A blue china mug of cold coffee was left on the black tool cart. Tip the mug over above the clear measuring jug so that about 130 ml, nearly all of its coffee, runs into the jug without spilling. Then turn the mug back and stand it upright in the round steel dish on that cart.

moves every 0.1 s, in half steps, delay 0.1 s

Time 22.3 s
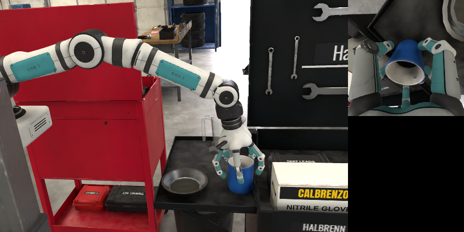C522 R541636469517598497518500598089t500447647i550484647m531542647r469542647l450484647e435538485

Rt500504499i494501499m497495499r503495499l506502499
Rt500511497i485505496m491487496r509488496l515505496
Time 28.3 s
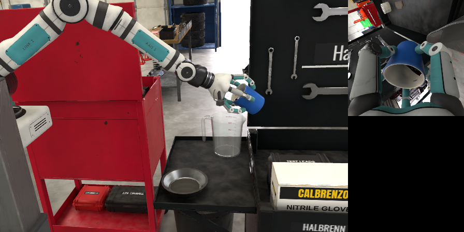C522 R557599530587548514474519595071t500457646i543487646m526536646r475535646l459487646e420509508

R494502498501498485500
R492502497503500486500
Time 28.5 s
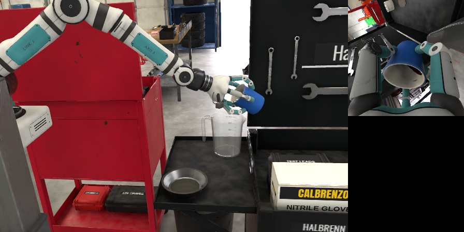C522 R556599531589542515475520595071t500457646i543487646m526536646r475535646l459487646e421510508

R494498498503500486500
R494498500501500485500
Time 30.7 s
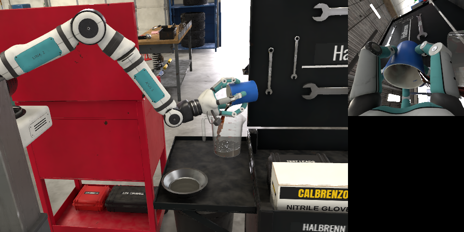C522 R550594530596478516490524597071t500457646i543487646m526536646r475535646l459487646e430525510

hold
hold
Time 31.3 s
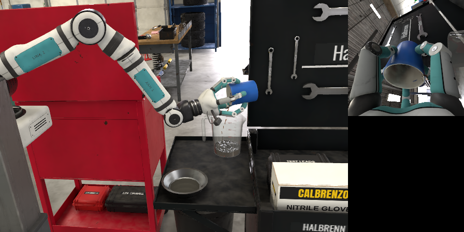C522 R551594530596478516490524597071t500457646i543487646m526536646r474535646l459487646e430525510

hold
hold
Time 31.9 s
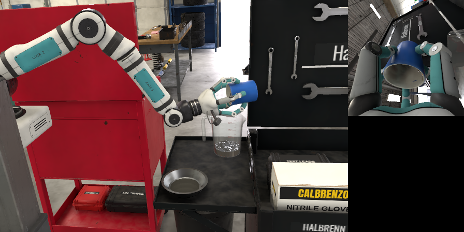C522 R550594530596478516490524597071t500457646i543487646m526536646r474535646l459487646e430525510

Rm479475486r520476487
hold
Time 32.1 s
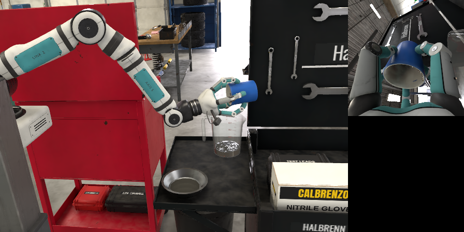C522 R550594530596478516490524597071t500457646i543487646m526536646r474535646l459487646e430525510

hold
hold
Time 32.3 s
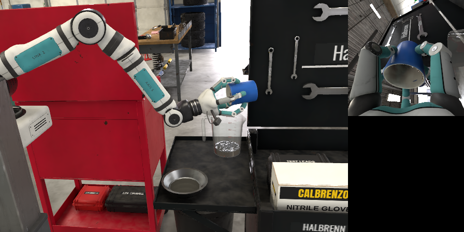C522 R550594530596478516490524597071t500457646i543487646m526536646r475535646l459487646e430525510

hold
hold
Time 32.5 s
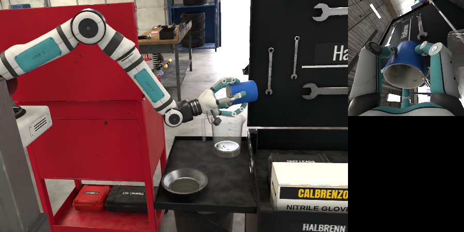C522 R550594530596478516490524597071t500457646i543487646m526536646r475535646l459487646e430525510

hold
hold
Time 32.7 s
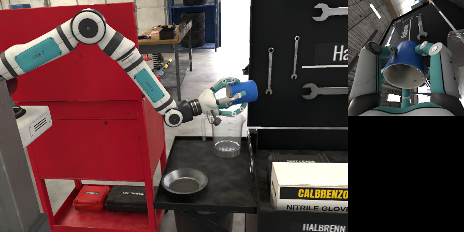C522 R550594530596478516490524597071t500457646i543487646m526536646r475535646l459487646e430525510

hold
hold
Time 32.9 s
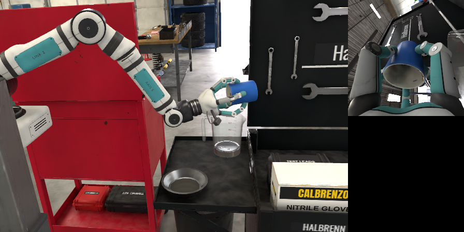C522 R550594530596478516490524597071t500457646i543487646m526536646r475535646l459487646e430525510

hold
hold
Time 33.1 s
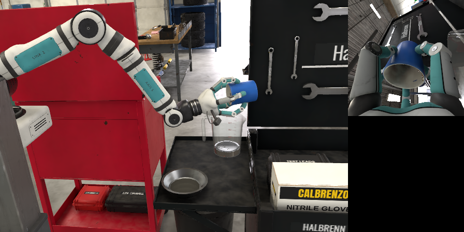C522 R550594530596478516490524597071t500457646i543487646m526536646r475535646l459487646e430525510

hold
hold
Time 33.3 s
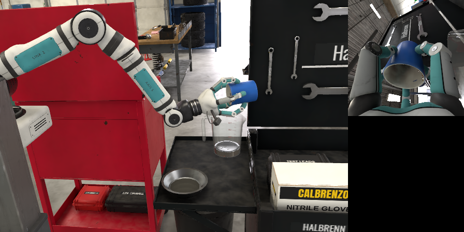C522 R550594530596478516490524597071t500457646i543487646m526536646r475535646l459487646e430525510

Ri468509486
hold
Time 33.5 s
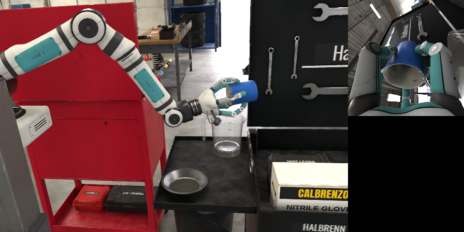C522 R550594530596478516490524597071t500457646i543487646m526536646r475535646l459487646e430525510

hold
hold
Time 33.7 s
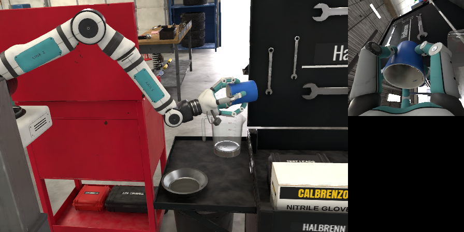C522 R550594530596478516490524597071t500457646i542487646m526536646r475535646l459487646e430525510

hold
hold
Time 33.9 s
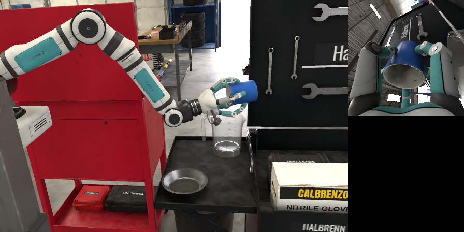C522 R550594530596478516490524597071t500457646i542487646m526536646r475535646l459487646e430525510

hold
R498494499499500502500
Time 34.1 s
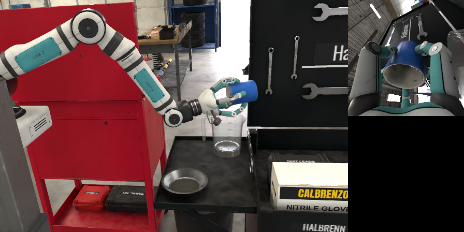C522 R550594530596478516490524597071t500457646i542487646m526536646r475535646l459487646e430525510

R499492497499500508500
R497486497501500515500
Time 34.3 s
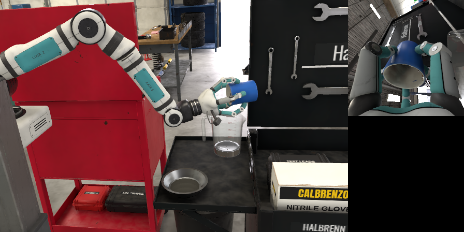C522 R550594530596479516490524596071t500457646i542487646m526536646r475535646l459487646e430525510

R493482495501500522500
R491480495500500530500
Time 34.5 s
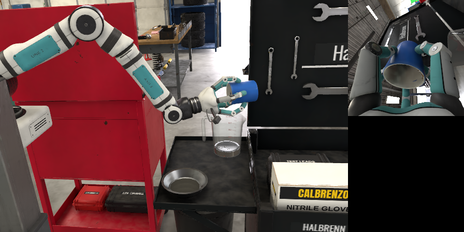C522 R550593530598486516488523597071t500457646i542487646m526536646r475535646l459487646e427519510

R489480490502500535500
R485480484501502537500
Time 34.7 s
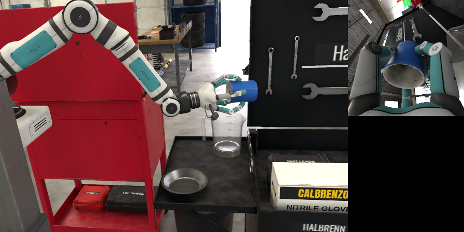C522 R550591529599498516485522596071t500457646i542487646m526536646r475535646l459487646e422512508

R480484480501502539500
R475488476501504539500
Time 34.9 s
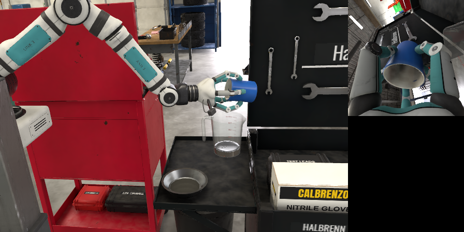C522 R549590528598509515483520597071t500457646i542487646m526536646r475535646l459487646e420509508

R471490470501506537500
R468494465501506537500
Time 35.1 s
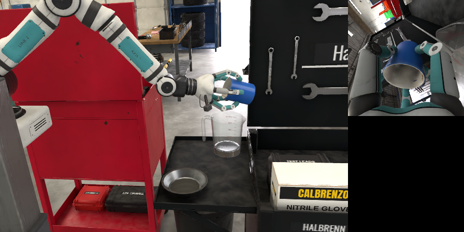C522 R546590525596523514482517597071t500457646i542487646m526536646r475535646l459487646e415503506

R464498459501508537500
R459500455501510537500
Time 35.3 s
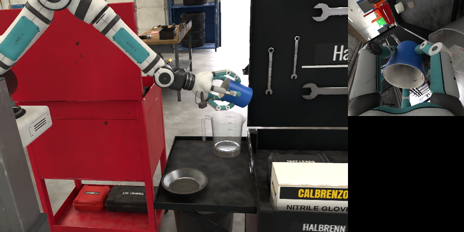C522 R543590521593536512482514597071t500457646i542487646m526536646r475535646l459487646e410498505

R456504452501510537500
R453508448502510535500
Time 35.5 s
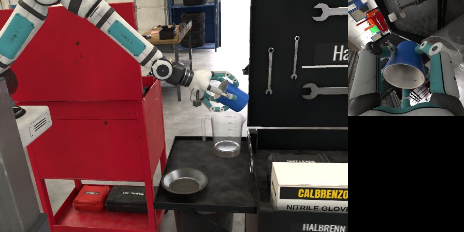C522 R537591515585552508485510598071t500457646i542487646m526536646r475535646l459487646e404493502

R450512445502512535500
R448514440504514536500
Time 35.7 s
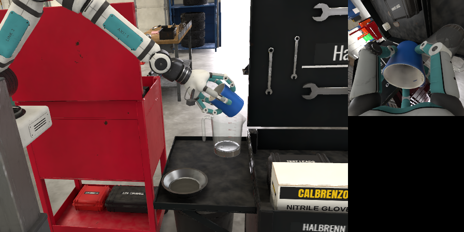C522 R532593509578562505487507599071t500457646i542487646m526536646r475535646l459487646e402491500

R448516440504514536500
R446522439504514536500
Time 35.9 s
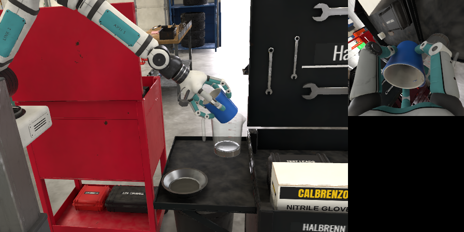C522 R526595503569572502492504600071t500457646i542487646m526536646r475535646l459487646e400490498

R444524437502516535500
R444526437503516533500
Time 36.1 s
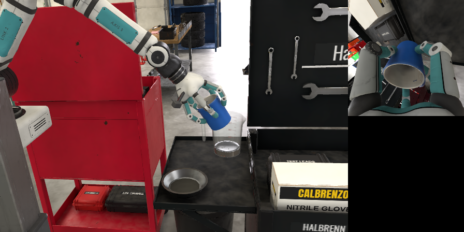C522 R520598496559581500497502600071t500457646i542487646m526536646r475535646l459487646e399489496

R446530438505516534500
R448536440505516534500
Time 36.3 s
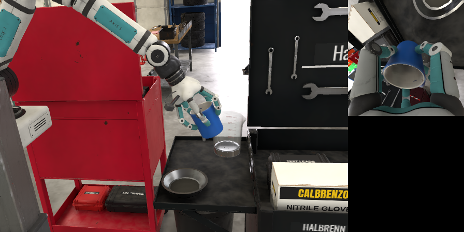C522 R515601491551586498501501600071t500457646i542487646m526536646r475535646l459487646e399489495

R448542440505518534500
R448550440505518532500
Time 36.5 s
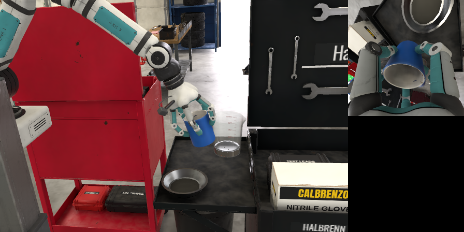C522 R508606483536593497509500600071t500457646i542487646m526536646r475535646l459487646e401491492

R449558441504516529500
R458560452503514520500
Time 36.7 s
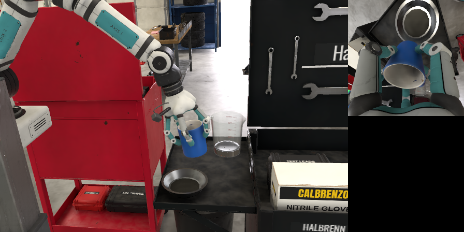C522 R503611478528596497514499599071t500457646i542487646m526536646r475535646l459487646e403492490

R471556468501510513500
R482542485
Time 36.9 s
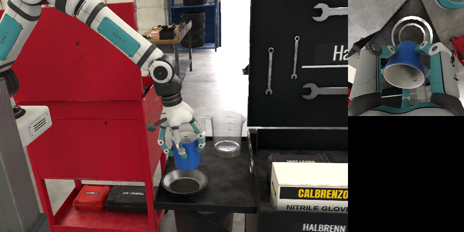C522 R499618472519598497519499598071t500457646i542487646m526536646r475535646l459487646e406495488

R491526495501502503500
R496512500
